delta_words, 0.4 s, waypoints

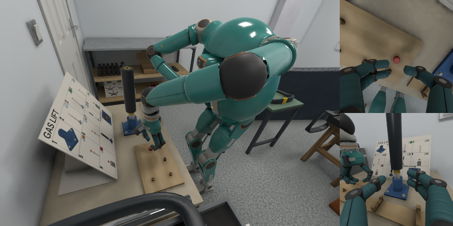R -58 431 683, -76 -2 -65, -65 1 76, 45, tips 0 -31 145, 12 31 147, -12 31 147. L -44 512 459, 0 100 1, -68 -1 73, 27, tips 0 23 129, 12 -21 130, -12 -22 131. Base. Camera 559, 4 60 80, 100 -7 0

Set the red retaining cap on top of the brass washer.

R right 0 open 1t500500500i500500500m500500500 L left 1 down 30 near 2 tipaway 0 open 1t500501500i500501500m500500500
